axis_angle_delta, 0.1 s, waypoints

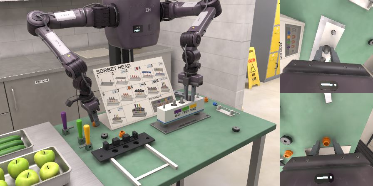R 260 -386 24, 0 21 -98, -100 0 0, 42. L 476 29 113, 0 0 -100, 97 26 0, 26. Base. Camera 1336 -859 604, -77 53 -36, 57 82 -2

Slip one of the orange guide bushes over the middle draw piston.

right position: 0.0 0.0 0.0; rotation: 0.58 -0.40 -0.71 0.5; gripper: 0.9
left position: 0.0 0.0 0.0; rotation: -0.08 0.54 -0.84 0.6
base: 0.0 0.0 0.0
